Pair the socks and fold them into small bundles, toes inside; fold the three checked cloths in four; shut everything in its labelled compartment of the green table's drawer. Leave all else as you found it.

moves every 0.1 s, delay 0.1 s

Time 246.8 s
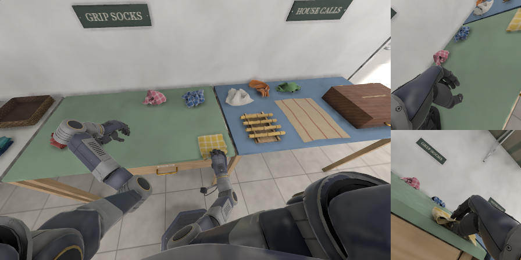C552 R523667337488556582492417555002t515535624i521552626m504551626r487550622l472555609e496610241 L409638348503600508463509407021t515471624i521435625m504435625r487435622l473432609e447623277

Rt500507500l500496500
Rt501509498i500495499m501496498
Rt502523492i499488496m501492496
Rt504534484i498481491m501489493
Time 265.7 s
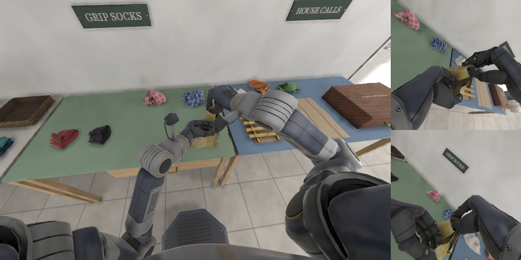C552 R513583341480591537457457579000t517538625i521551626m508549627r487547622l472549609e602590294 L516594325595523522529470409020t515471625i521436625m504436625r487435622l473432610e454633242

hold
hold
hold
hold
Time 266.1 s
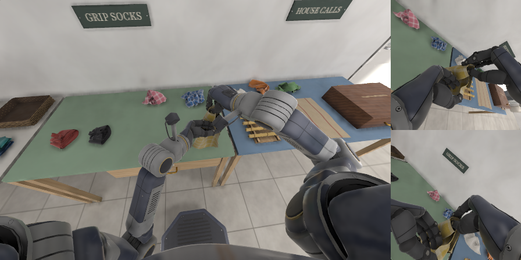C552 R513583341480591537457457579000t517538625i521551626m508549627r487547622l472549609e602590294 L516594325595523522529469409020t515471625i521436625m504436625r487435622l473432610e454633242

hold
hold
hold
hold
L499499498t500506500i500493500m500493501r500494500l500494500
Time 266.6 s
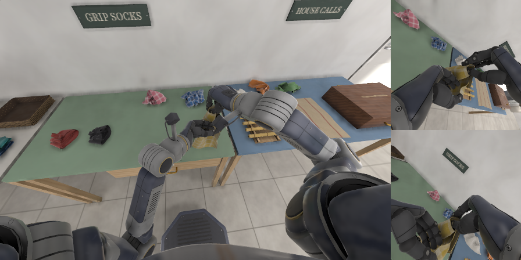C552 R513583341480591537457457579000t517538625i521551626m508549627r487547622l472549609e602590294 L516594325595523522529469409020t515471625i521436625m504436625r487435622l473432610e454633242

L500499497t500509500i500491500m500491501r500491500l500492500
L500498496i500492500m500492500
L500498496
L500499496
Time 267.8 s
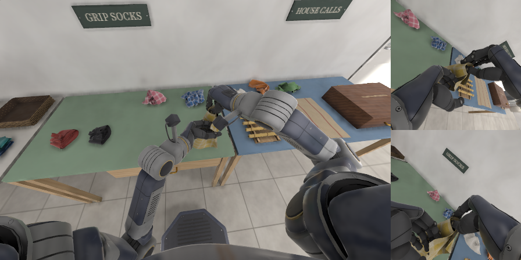C552 R513583341480591537457457579000t517538625i521551626m508549627r487547622l472549609e602590294 L517593324595523522529469409039t515480624i521426625m504426625r487426622l472424610e454634241

hold
hold
hold
hold
hold
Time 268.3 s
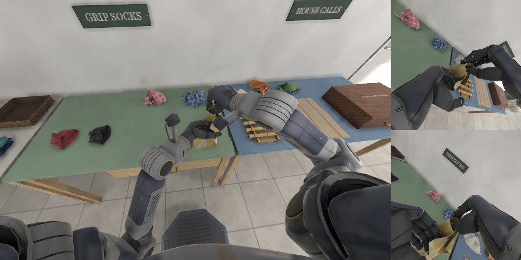C552 R513583341480591537457457579000t517538625i521551626m508549627r487547622l472549609e602590294 L517593324595523522529469409039t515480624i521426625m504426625r487426622l472424610e454633241

hold
L499500499t500495500i500504500m500503500r500504500l500502500
L499500500t500494500i500505500m500505500r500506500l500504500
L499500501t500494500i500505500r500506500
L499500501t500495500i500505500m500505500r500506500l500504500
L498500501t500495500i500505500m500504500r500506500l500505500
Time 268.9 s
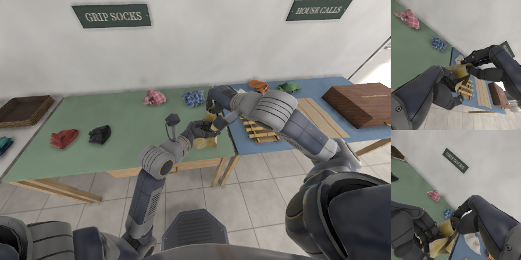C552 R513583341480591537457457579000t517538625i521551626m508549627r487547622l472549609e602590294 L517594324595523522529469409028t515474625i521432625m504431625r487432622l472428610e454633242

L498500501t500496500i500505500m500505500r500506500l500505500
L499500501t500496500i500505500m500505500r500506500l500505500
L499500501t500496500i500505500m500505500r500506500l500506500
L498500501t500495500i500506500m500505500r500506500l500506500
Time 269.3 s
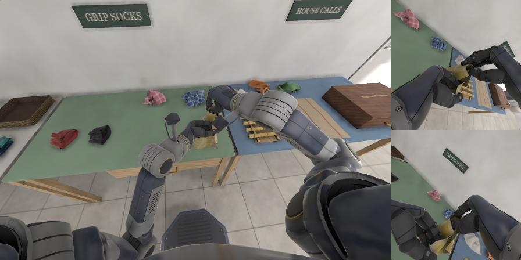C552 R513583341480591537457457579000t517538625i521551626m508549627r487547622l472549609e602590294 L516594325595523522529469409016t515469625i521438626m504437625r487440622l472434610e454633242

Lt500495500i500506500m500505500r500506500l500506500
L499500501t500495500i500506500m500505500r500506500l500506500
L499500501t500495500i500506500m500505500r500506499l500506500
L499500501t500495500i500506500m500505500r500506499l501506500
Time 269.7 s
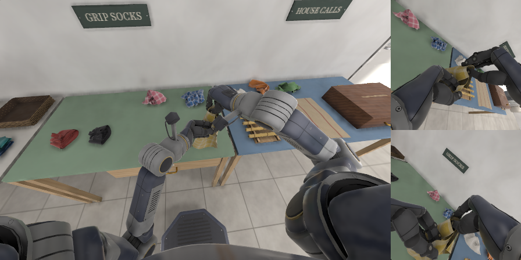C552 R513583341480591537457457579000t517538625i521551626m508549627r487547622l472549609e602590294 L516594326595523522529469409004t515463625i521445626m504443625r487447622l472442610e454633242

L499500500t500495500i500507499m500505500r500505500l501506499
L499500500t500493499i500507498m500505500l500506499
Lt500492499m500505500
Lt500495499i499504499m500501500l500502500
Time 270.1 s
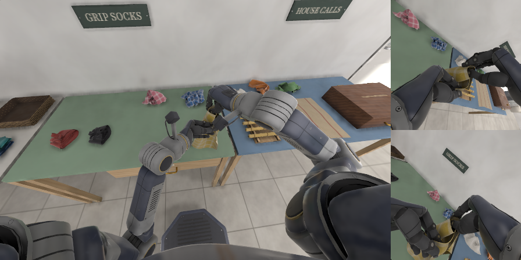C552 R513583341480591537457457579000t517538625i521551626m508549627r487547622l472549609e602590294 L516594327595523522529469409000t515462626i522449626m504449626r487453622l472450609e455633242

Lt501483494i498510496m500503498
Lt503471487i498517493m501507496
Lt505463482i498522490m501509495
L499499498
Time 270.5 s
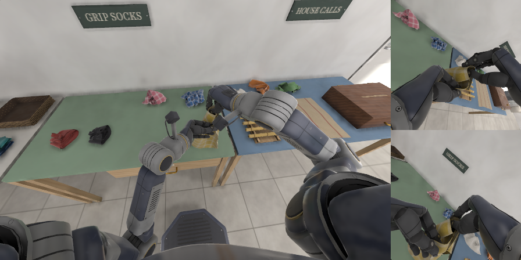C552 R513583341480591537457457579000t517538625i521551626m508549627r487547622l472549609e602590294 L516594327595523522529469409000t513459625i519448626m504450625r487453622l472451609e455633242

Lt507467483
hold
hold
hold
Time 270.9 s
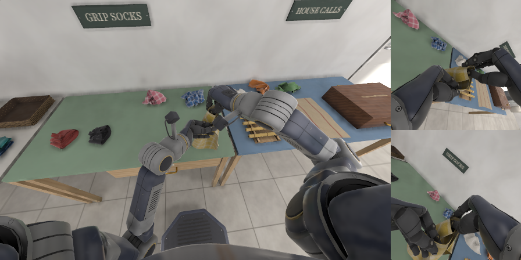C552 R513583341480591537457457579000t517538625i521551626m508549627r487547622l472549609e602590294 L516594327595523522529469409000t512456624i521451625m504449626r487453622l472451609e455633242

hold
hold
hold
hold
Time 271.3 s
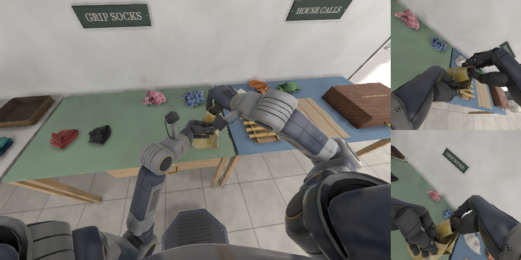C552 R513583341480591537457457579000t517538625i521551626m508549627r487547622l472549609e602590294 L516594327595523522529469409000t512456624i521451625m504449626r487453622l472451609e455633242

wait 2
R495496515 L495496514
R490493531 L491492530e527494521
R489492537 L488492538
R489492537e489487517 L489493537
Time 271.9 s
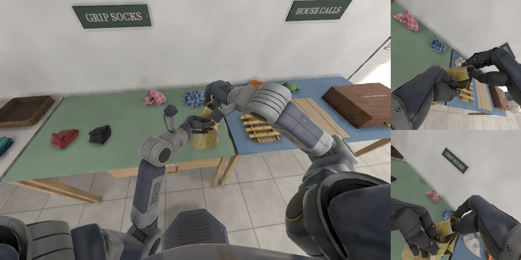C552 R511581348480591537456458579000t517538625i521551626m508549627r487547622l472549609e599588298 L514593334595523522529470409000t512456624i521451625m504449626r487453622l472451609e460632247

R489492536e489487516 L489491536
R490492531 L489491532
R494494518 L492495518
L497498505
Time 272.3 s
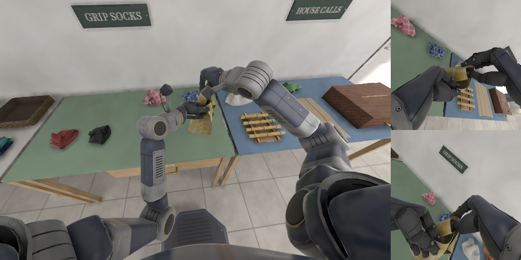C552 R507579363480591537456458580000t517538625i521551626m508549627r487547622l472549609e594583305 L510589349595523522528469409000t512456624i521451625m504449626r487453622l472451609e469627259

hold
hold
hold
hold
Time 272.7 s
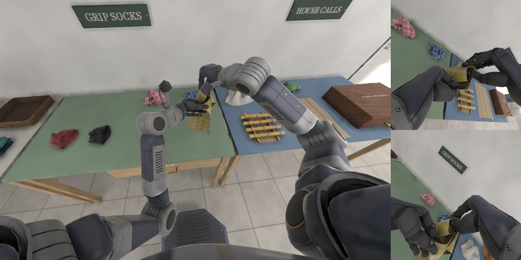C552 R507578365480591537457458579000t517538625i521551626m508549627r487547622l472549609e594583305 L509589351595523522529469409000t512456624i521451625m504449626r487453622l472451609e469626261

R498500500
R497499499 L499500500
hold
R499499498
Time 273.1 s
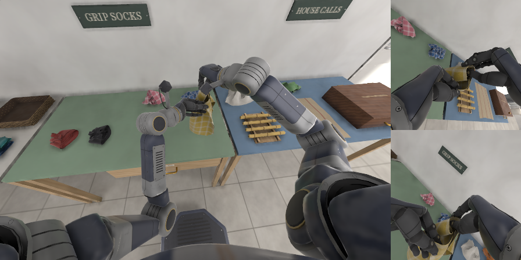C552 R507578365480591537457458579000t517538625i521551626m508549627r487547622l472549609e594583305 L509589351595523522529469409000t512456624i521451625m504449626r487453622l472451609e469626260

hold
hold
R502499499499500500500t503533484i497480491m497489494 L496497499501501502500
R505499499498500501500t501519491i499492496m496497496r499508501l498507501 L492495500503502505500
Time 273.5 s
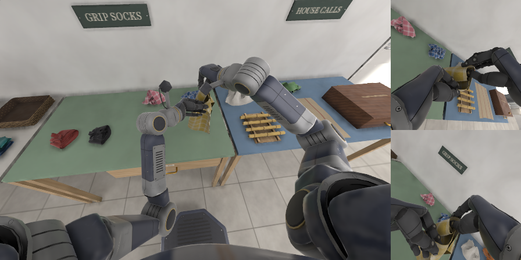C552 R507578365480591537457457579000t517538625i521551626m508549627r487547622l472549609e594583305 L509589351595523522529469409000t512456624i521451625m504449626r487453622l472451609e469626260

R508499499497500501500t499496498i500513501m496514499r499521501l498519502 L489493500505503507500
R510499499496500501500t498480500i500522500m497526499r499529501l500526500 L488492501507504509500
R512498499496501501500t499476501i499521500m499525500r500519499l501518499 L486492501507505511500
R513499498496501501500i499516499r502510498 L485491501507505511500
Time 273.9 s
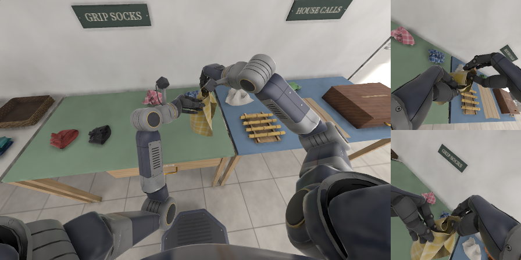C552 R510578365478592533457460581012t516535623i522561626m504562626r486567623l470566611e595583304 L505587352593531520527479406000t512456624i521451625m504449626r487453622l472451609e469625264

R512499498496500501500t500493500i499506499m500505500l502506499 L484491501508505511500
R512499498496500502500t500499500e507498494 L485490501508505511500
R512499497496500502500l501503500 L485491501507505510500
R512499497496500501500 L484491501507505510500
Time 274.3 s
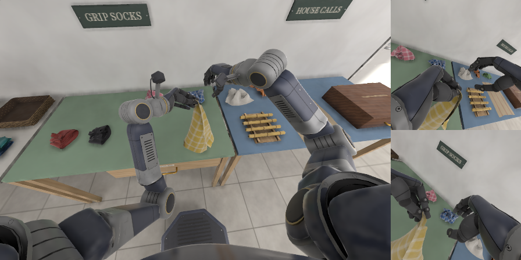C552 R516578364476593528459465584045t515517624i521576625m504577626r488576621l472578609e599583301 L499584353588545517522494403000t512455624i521451625m504449626r487453622l472451609e468622271

R512499497496500501500 L484491501507505511500
R512499497496500502500 L484491501507504511500
R512501497495501505500 L484491501507504511500
R513504497494503508500 L484491501507503512500
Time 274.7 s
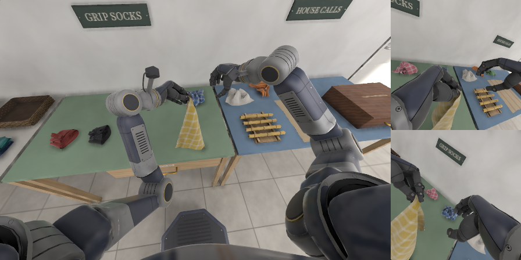C552 R521578363474594522460469586044t515517625i521576625m504577626r488577621l472579609e601583298 L492581354581557517515507401000t512455624i521451625m504449626r487453622l472451609e466619278

R513507497494503509500 L484491501507502512500
R513509496495503510500 L484491500507503512500
R513512495495503510500 L483491500507503512500
R513515495494503509500 L483491500507503512500
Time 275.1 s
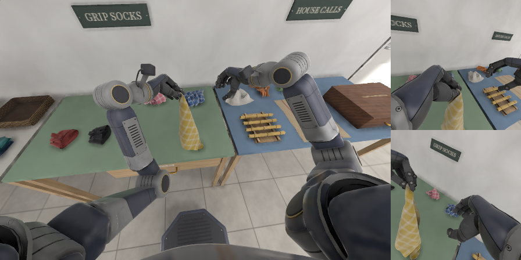C552 R527581362462591515467471590044t515517625i521576625m504577626r488577621l472579609e603591292 L485577355570569520508520402000t512455624i521451625m504449626r487453622l472451609e463616283

R513518495494503509500e500520480 L482491500507502511500
R512520495494503509500e499521478 L483492501507502511500
R512522494494503509500e496523477 L483492501507502512500t507470484
R513523494494503509500 L482492500507503512500
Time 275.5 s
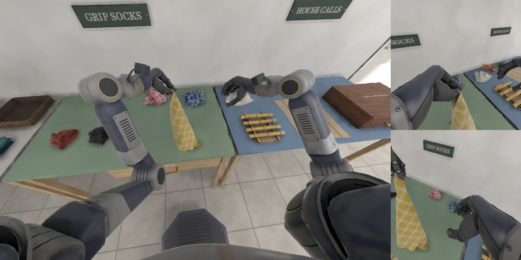C552 R533589360450586509476475594044t515517625i521576625m504577626r488577621l472579609e603601282 L477574356558577526500531405000t512455624i521451625m504449626r487453622l472451609e459613288

R513524494494503509500 L482492500506503512500
R511523494495503509500 L483493500506502511500
R509520495496503507500 L486493500505502509500
R507515496497502505500 L490495499504502506500
